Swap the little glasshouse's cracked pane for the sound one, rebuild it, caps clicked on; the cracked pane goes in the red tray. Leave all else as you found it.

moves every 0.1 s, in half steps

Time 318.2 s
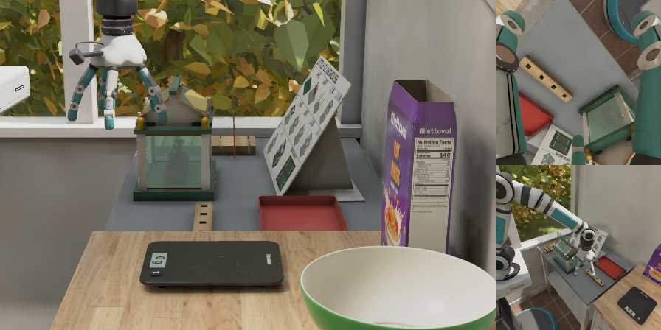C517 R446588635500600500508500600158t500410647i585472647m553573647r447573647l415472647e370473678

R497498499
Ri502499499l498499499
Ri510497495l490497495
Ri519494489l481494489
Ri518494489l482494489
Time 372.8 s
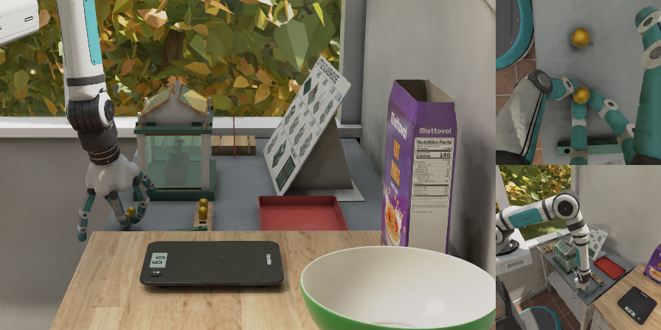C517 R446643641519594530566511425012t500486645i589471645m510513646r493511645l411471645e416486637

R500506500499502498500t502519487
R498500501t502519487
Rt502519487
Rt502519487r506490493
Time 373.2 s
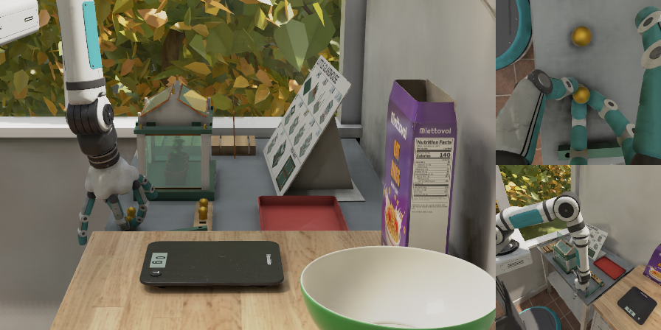C517 R446645640520594529565510425012t500486645i589471645m510513646r493511645l411471645e416487637

Rt501510494m494491494r503495497
R498500501t500499500m500499500r500499500
Rm500501500r500501500
Rm500501500r499501500
Rt500500499m500501499
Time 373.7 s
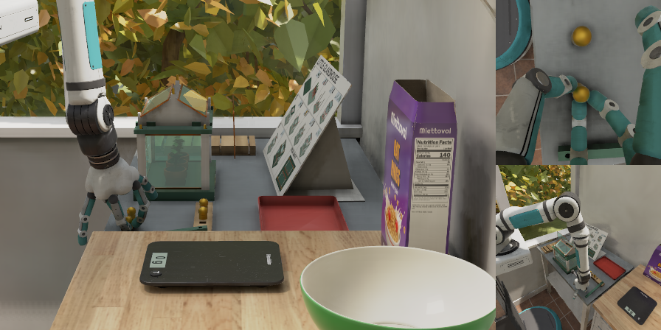C517 R446645640520594529565510425016t500484645i589471645m511515646r492512645l411471645e416487637

Rt500499500i502500499m501501500r499501500l498499499
Rt500495500i503499499m503504500r496505500l497499499
Rt500489501i513496493m506507501r492510501l487496492
R497494499t500487501i516495491m507510500r490513501l484495489
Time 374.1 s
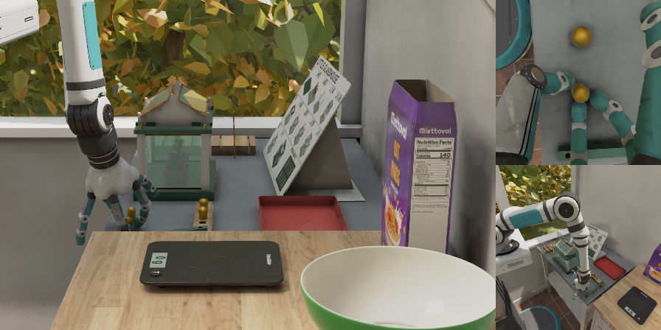C517 R446645640519594529565510425029t500477646i596469642m514519646r489516644l404469642e416487637

R497488499t500487501i515495490m507510501r487516502l485495489
R496472498t500488500i512496491m507511500r486517501l488496491
R492452495499502503500t500488500i508497493m507510500
R491432505498506504500t500490500i506498495m506508500r495507500l495498496
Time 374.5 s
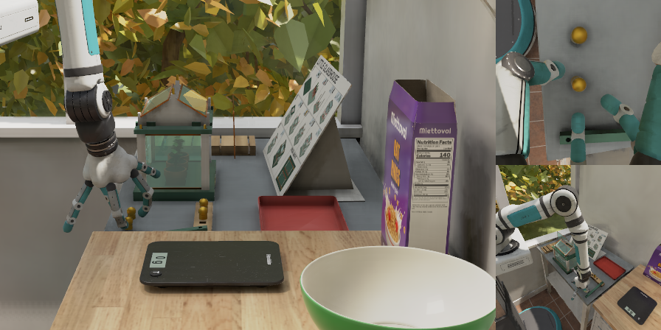C517 R445637640519594529564510424063t500462646i610464632m522531646r475534646l390464631e414482638

R497420525496514505500l497499497
R502412541494518509500i502500498m502503500
R502408546494520509500
R502408546494520509500
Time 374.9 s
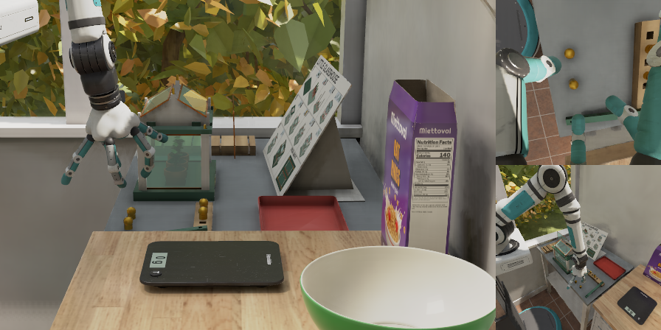C517 R445618648517596521552510415070t500457646i610464632m525535646r475535646l387464629e410463650

R501408544495520510500
R501410544495520510500i502499498
R504410545494522509500
R509416549494522509500
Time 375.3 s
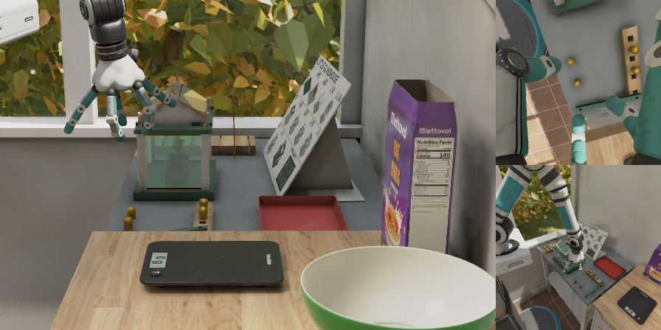C517 R446598658513598514537508407070t500457646i609465633m525535646r475535646l387464629e400446667

R514424554495522510500i504499496
R523434561495522510500
R534446571493524511500
R544460576493526511500i502499498
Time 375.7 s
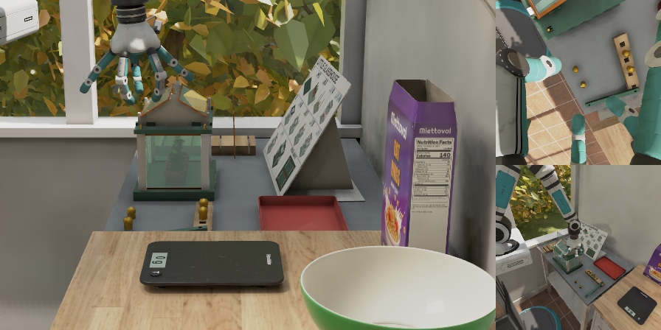C517 R451585670508599507522505403070t500457646i609465632m525535646r475535646l387464629e392438681

R551474579495524510500
R552488578495522508500
R547498570495518508500i504499496
R537506553497514507500
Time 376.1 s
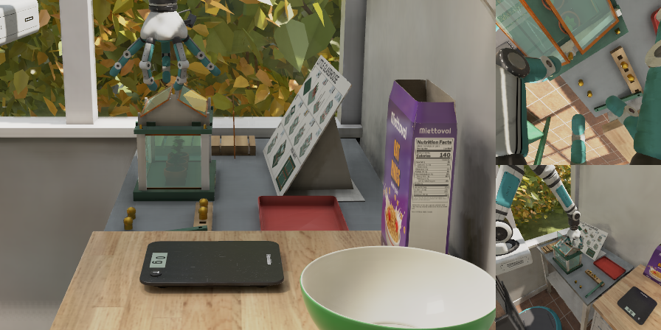C517 R464582689501600500505500400070t500457646i609464632m525535646r475535646l387464629e397440689

R520520530499508503500
R506524510500504500500i503499498
R500514500
Ri503499497
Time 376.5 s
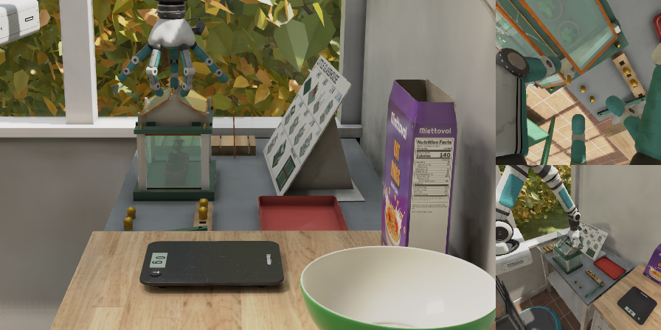C517 R466586692500600500502500400070t500457646i611464631m525535646r475535646l387464629e403444692

hold
hold
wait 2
R497498495
hold
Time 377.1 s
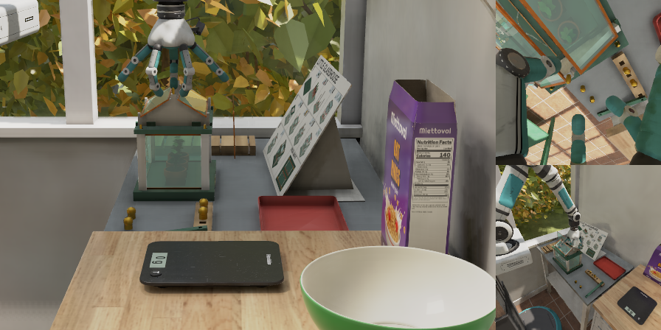C517 R466586691500600500502500400070t500457646i613464629m525535646r475535646l387464629e403443691

hold
hold
R499516498
R497536499
R497542499
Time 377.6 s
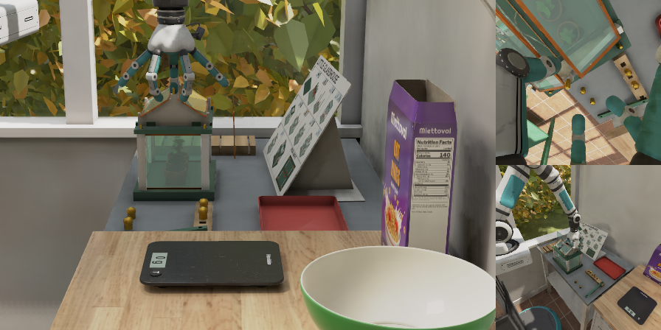C517 R466590691500600500502500400070t500457646i613464629m525535646r475535646l387464629e405446691

R499540498
R496540498
R496540498
R497538499
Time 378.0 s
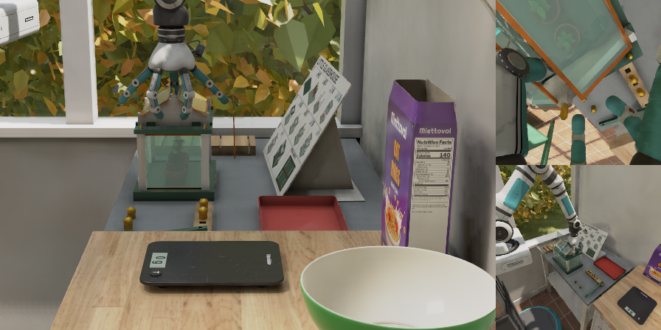C517 R466600691500600500502500400070t500457646i613464629m525535646r475535646l387464629e412451691

R497534499
R499532498
R498530497
R498518497
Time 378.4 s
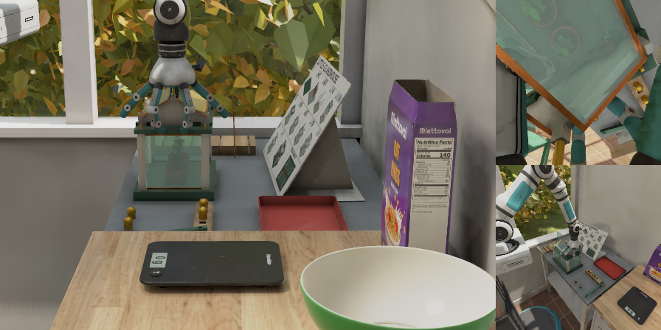C517 R466608692500600500502500400070t500457646i613464629m525535646r475535646l387464629e417455691

hold
hold
R497498499t500501500m499499500r500499500
Rt500504500m497496500r502497500
hold
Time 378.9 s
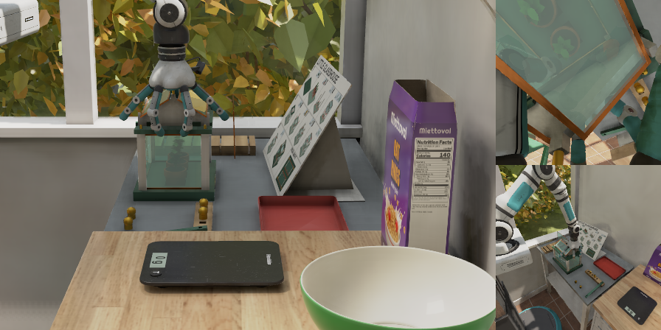C517 R466608692500600500502500400068t500458646i613464629m524534646r475534646l387464629e417456691

Rt500504500m497496500
Rt500504500m497496500r502497500
Rt500504500m497496500
Rt500504500m497496500r502497500
Rt500499500m497496500r502497501
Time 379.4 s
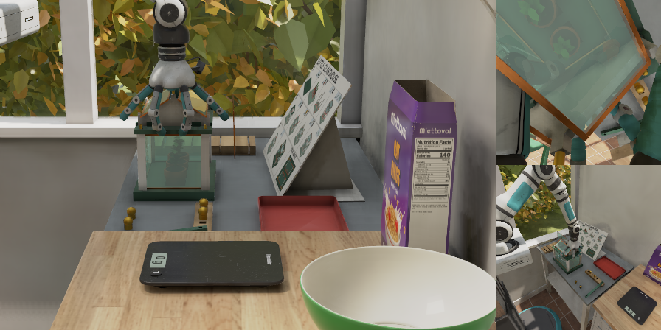C517 R466608692500600500502500400057t500463647i613464629m520529647r478530646l387464629e417456691

Rm501500500r502497501
Rr502497501
Rr503496500
Rm499499500r501499500
Rt500513496i497501502m493490496r507491496l502500502
Rt500524490i494502505m486481491r513482490l504501504
Rt500532484i494502505m483476486r517476485l506502505
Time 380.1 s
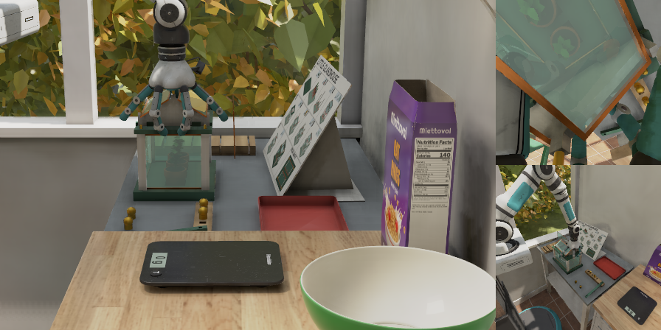C517 R466608692500600500502500400051t500464646i610464631m518527646r483527646l388464630e417456691

R498496497503500501500t500530484i494502505m486477487r514477486l506502505
Rt500531483i494502505m489477487r511476487l506502505
R499494498504500500500i494502505m491477488r508476488l506502505
R497494499i494502504m492476488l506502504
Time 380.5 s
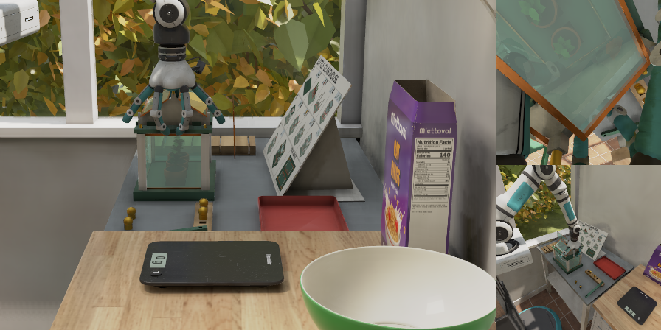C517 R466608692500600502502502400047t500464646i603467637m514526645r486526645l395466636e417456691

R496492498i494502504r507476489l506502504
R498490497504500500500t500531484i493502504m493476489r507476489l506502504
R499480498i493502504r506476489l507502504
R497470499i493502504m494475489l507502504
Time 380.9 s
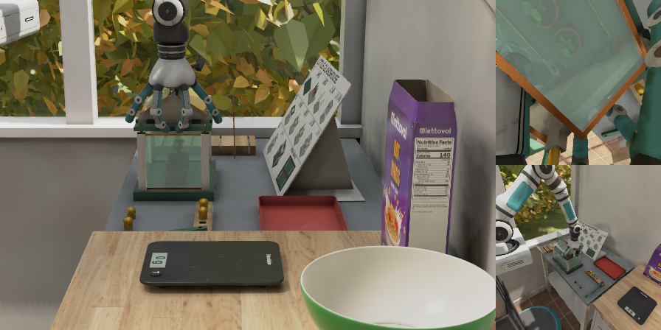C517 R466606691500600503502503400047t500464646i597469641m514525645r486525645l402468640e416454690

R497462499i493502504r505475489l507502504
R499464498t500532483m495475488l507502504
R499476498
Ri494502503m496475489r504475489
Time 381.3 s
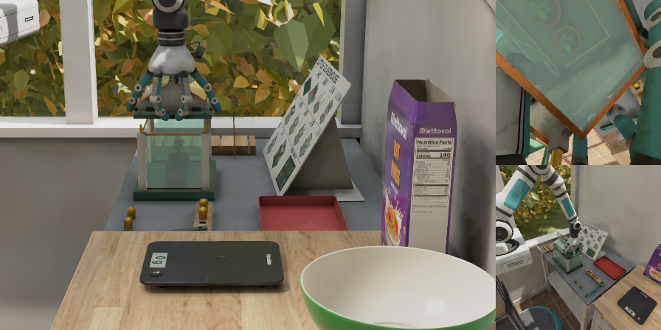C517 R466600692500600503502503400047t500464646i596469642m514525645r485525645l404469642e412451690

hold
hold
Ri494502503m497475489r503475490
R497496502
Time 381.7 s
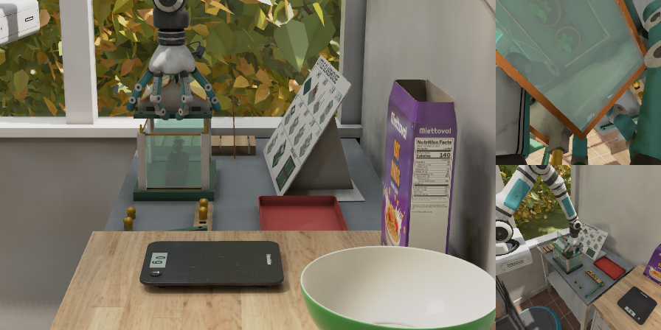C517 R466600692500600503502503400047t500463646i594470642m514525645r485525645l404469642e412451690

R494496525m498475489r502475490
R491496550504500500500
R489496577m499475489r501475489
R487496594
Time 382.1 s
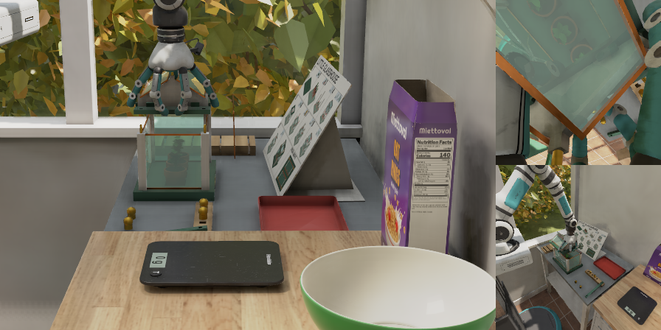C517 R464600705500600504502504400047t500463646i594470642m515525645r485525645l404469642e411450696

R486496600t500533482m500474489r500475489
R486496600
R488496599503500501500m501474490r499475490
R488494599
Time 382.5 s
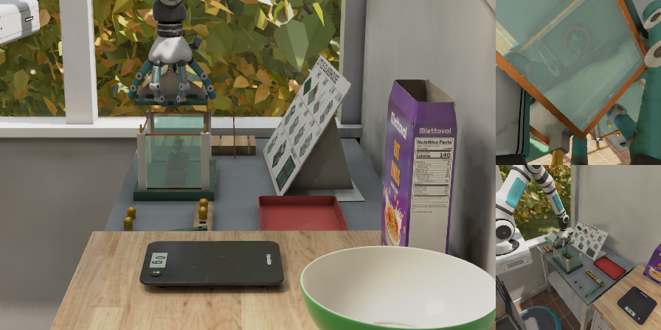C517 R462600728500600503502503400047t500463646i594470642m515524645r485524645l404469642e410451708

R486494600
R486496600m502474489r498475490
R489496601
R487498597m503474490r497475491
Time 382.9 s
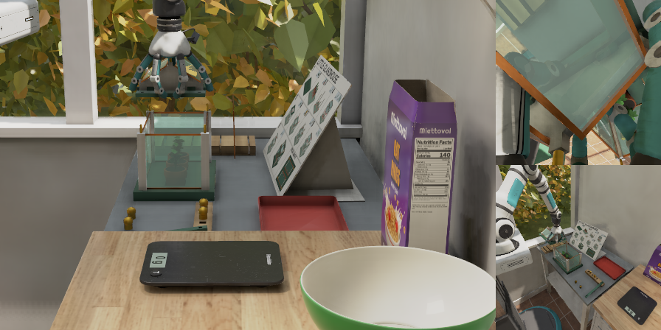C517 R459600751500600503502503400047t500463646i594470642m515524645r485524645l404469642e408453719

R487516586
R491538569
R494566541m504474490r496475491
R497588518
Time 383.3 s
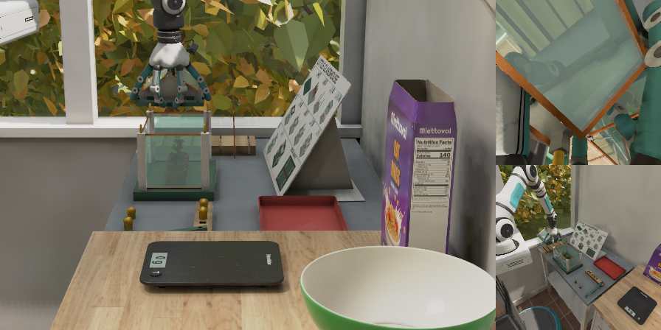C517 R458612764499600503502503400047t500463646i594470642m516524645r484524646l404469642e411461730

R498598504
R496596498m505474490r495475491
R497582495
R498566497m506474490r494474491
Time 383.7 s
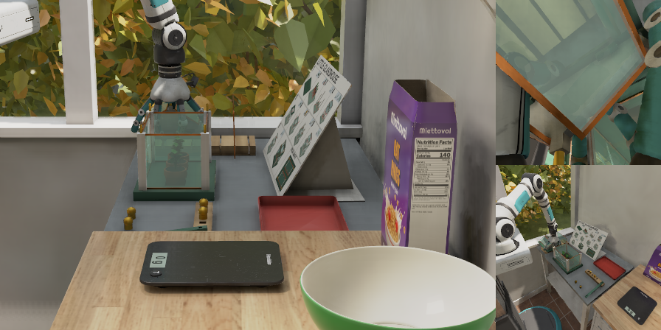C517 R458630765499600503502503400047t500463646i594470642m516524645r484524646l405469642e419477736

R499546498
R499530498
R497514499502500499500
R497502499499500498500t500534481m507474490r493474491
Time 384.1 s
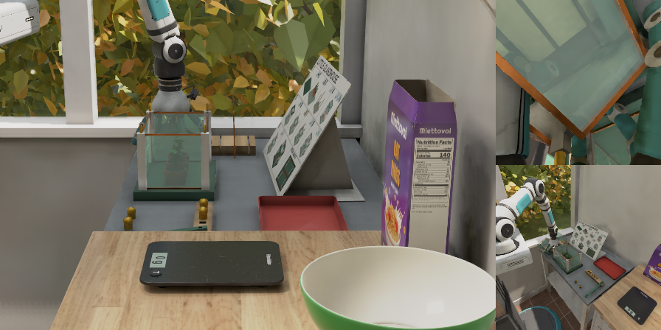C517 R458639765500600503502503400047t500463646i594470642m516524645r484524646l405469642e421484738

R497498499497500499500
hold
R499498498500500500500
hold
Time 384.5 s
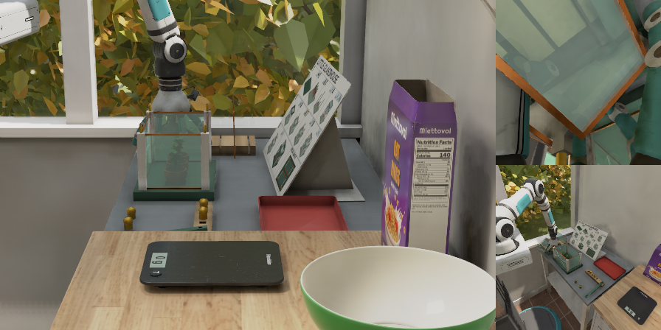C517 R458639765500600501502501400048t500463646i594470642m517524646r483524646l405469642e421485738

hold
R496500498497500499500t500527487i497501502m503481493r498481493l504501502
Rt500510497i499500501m500494499r500494499l501501501
Rt500499500i499500500m499500500r499500500l499500500
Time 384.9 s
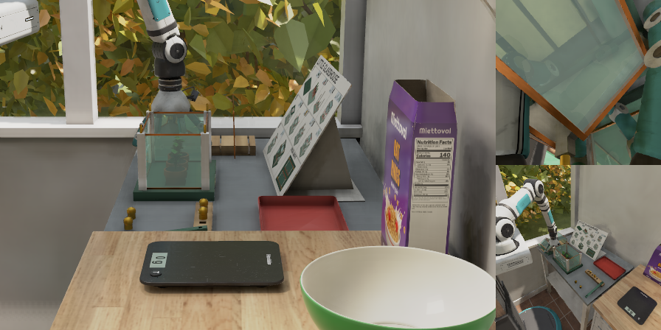C517 R458639765500600500502500400050t500462646i595469642m517525646r483525647l405469642e421485739

Ri499500500m501500500r499500500
Rt500499500r499500500
Rm502500500r499500500l500501500
Rt500498500m503502500r497502500l500501500
R499496498t500494500i506499497m506506500r494506500l498500498
R499484498t500493499i508498496m508508499r492509499l491498494
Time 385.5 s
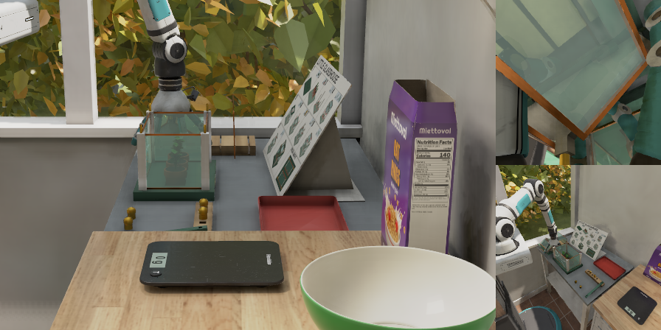C517 R458639765500600500502500400061t500457647i597469641m521529646r479529647l403468641e421485739

R497468499t500494500i515496490m505506500r495506500l488497492
R496458498t500496500i513496490l487496490
R499454498t500498500m500501501
R499446498t500501500i506498495l496498496
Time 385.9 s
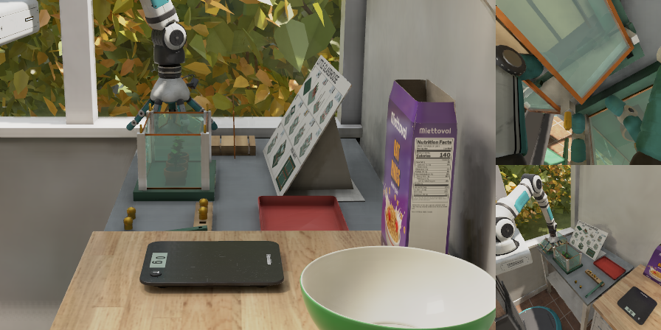C517 R458631765500600500502500400072t500452646i610465632m525534646r475534647l391465633e418478737

R497438499t500502500l498499498
R496442498t500503500
R498452497t500503500l496499496
R499472498t500503500
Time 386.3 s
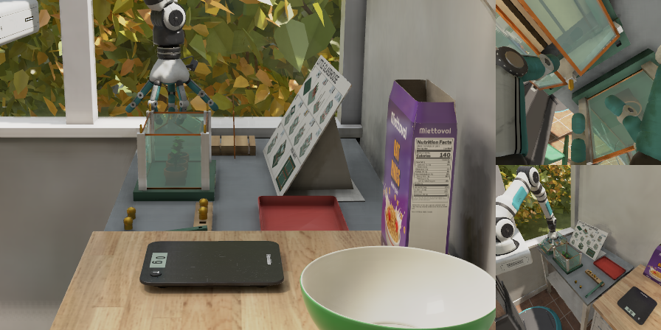C517 R458618765500600500502500400070t500455646i613464629m525534647r475534647l391465633e414469734

Rt500503500
Rt500503500
hold
R498492497t500501500m499498500r501498500
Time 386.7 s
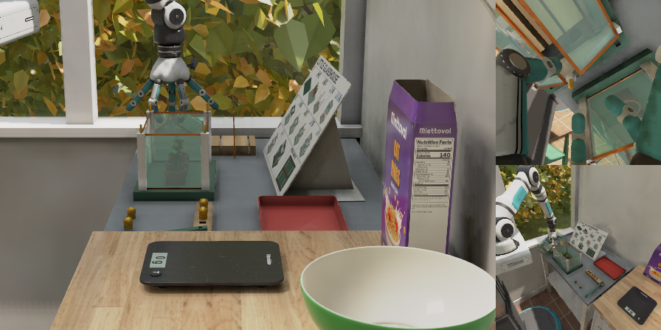C517 R458618765500600500502500400067t500459646i613464629m525534647r475534647l391465633e414469734

R497472495502496499500t500503500m497495500r503495500
R497454490502490499500t500507500m495493500r505493500
R493452481500480500500t500510500m493491500r507491500
R491460470498470501500t500511500m493491500r507491500
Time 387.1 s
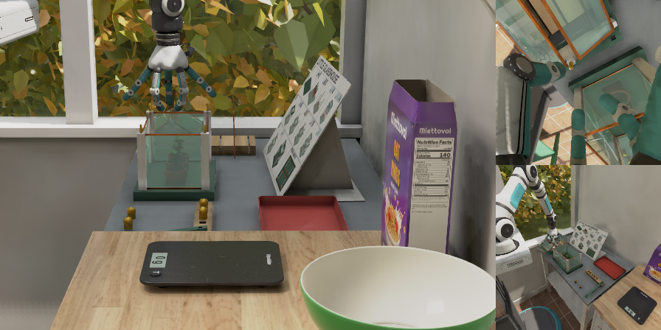C517 R457609762500600500514500401050t500466646i613464629m519526647r481527647l391465633e411462731

R492466467500466500500t500511501m493490500r507490500
R494466466500464500500t500510500m496495499r504495499
R491468466500464500500t500505500m497495500r504495500
R491472466500466500500m499498499r501498499
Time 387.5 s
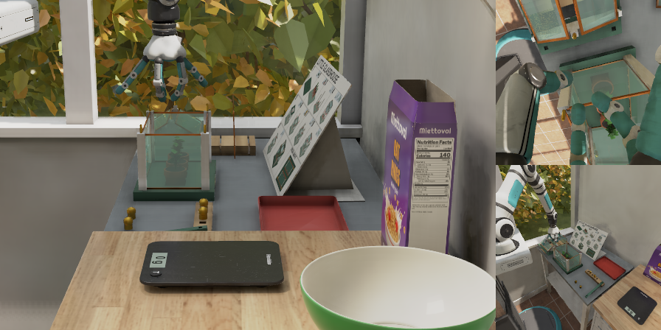C517 R456603755500600500540500408031t500477647i613464629m514519647r486519647l391465633e407456725

R492476463500466500500t500504498i498500502m497496498r503496498l497499498
R492478463500464500500t500501500i500499500m499499500r501499500l496499496
R490482461498464501500t500503499i499500501m498498499r502498499l497499497
R489486460498464501500t500505497i497501502m497496498r503496498l502500502
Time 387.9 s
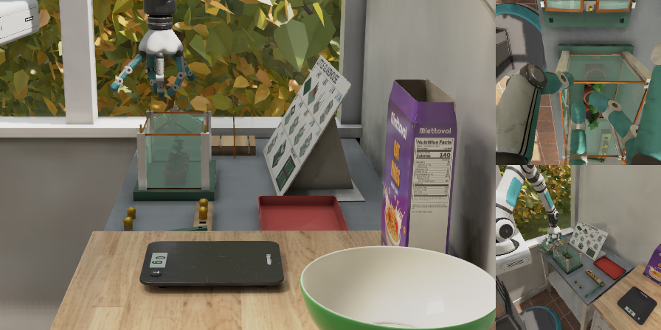C517 R454599747500600500564500423026t500479646i612463630m512517646r488517646l388464630e405451720

R491490459500464500500t500500501i500500499m500501501r500500501l499499499
R489494455500466500500i501500499
R489498455500466500500m502503502
R489500455500464500500l499500499
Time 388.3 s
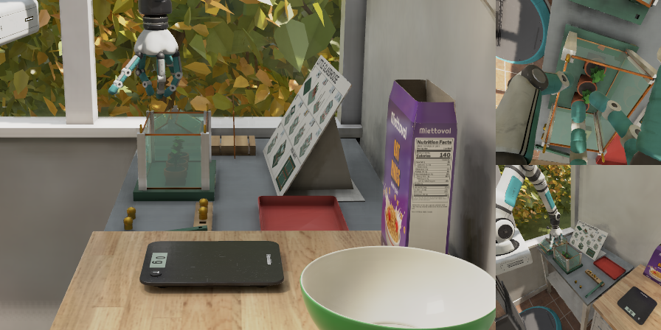C517 R452598737500600500582500443027t500478647i613463629m512518647r488517647l388463629e404448715

R489502455500464500500r499501500
R490504457500464500500
R489506455500464500500
R490506457499466498500
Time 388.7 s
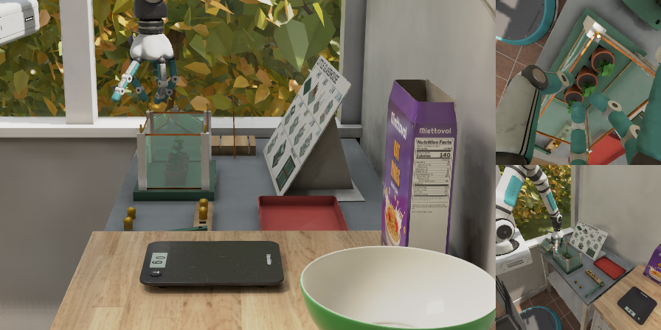C517 R451599727500600501595500468028t500478647i613463629m513518647r487518647l387463629e404447711

R487508456499466498500
R488510458500464500500
R491512459500466500500
R492516463500470500500
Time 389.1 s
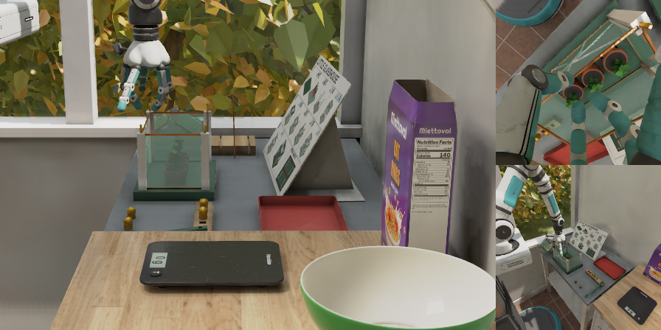C517 R449602720500600501600500492028t500478647i613463629m513518647r487518647l387463629e406447706

R493526474500480500500
R494530487498490501500
R497520495
R498506497499500498500
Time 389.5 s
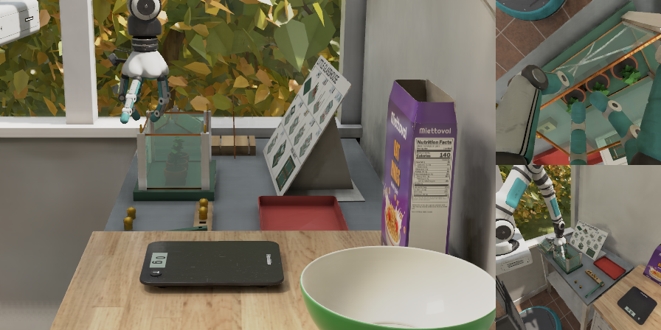C517 R448607716499600500600501502028t500478647i613463629m513518647r487518647l387463629e410451706

hold
hold
R497510499t500503500m499498500r501498500
R497522499t500506500m497495500r503496500
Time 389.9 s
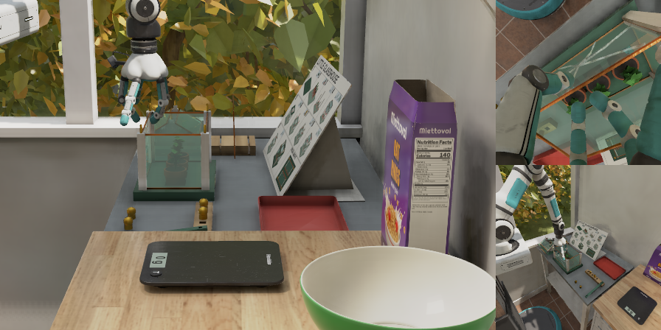C517 R448609716500600500600500502026t500480647i613463629m513517647r487517647l387463629e411451706

R497522499
R497516499t500506500m496495500r503495500
R496510498t500506500m496495500r503495500
Rt500506500m496495500r503495500
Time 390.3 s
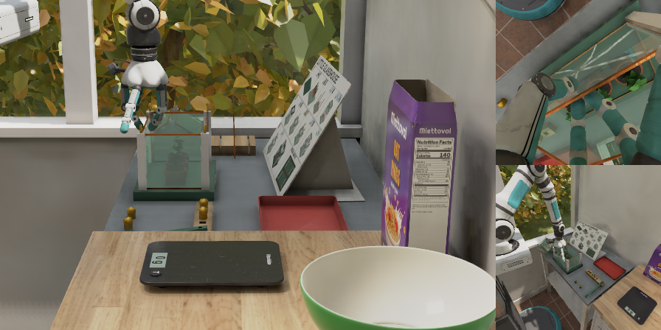C517 R448613716500600500600500502013t500487647i613463629m508512647r491512647l387463629e414454707

Rt500506499m496495499r504495499
R499498498t500506499m496495499r504495499
Rt500506500m496494501r504495500
Rt500501500m497496502
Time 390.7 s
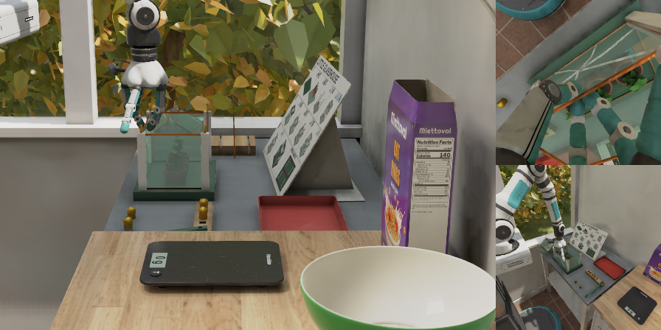C517 R448613716500600500600500502003t500492648i613463629m506508649r493509648l387463629e414454707

Rt500506497m496495496r504496497
Rt500517487i496501504m489485486r510487488l504501504
Rt500528478i494502505m484479478r516480480l506502505
Rt500529475i494502505m482477476r517478478l506502505
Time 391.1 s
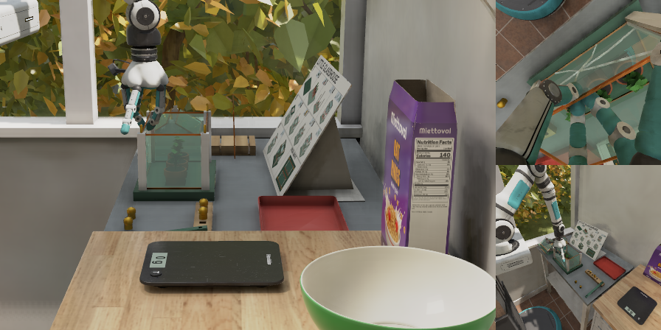C517 R448613716500600500600500502000t500494646i609465633m505507647r494507646l391465633e414454707

Rt500528477i494502505m483477478l506502505
Ri494502505r516478480l506502505
R497484499i494502505l506502505
R497468499i494502504l506502504
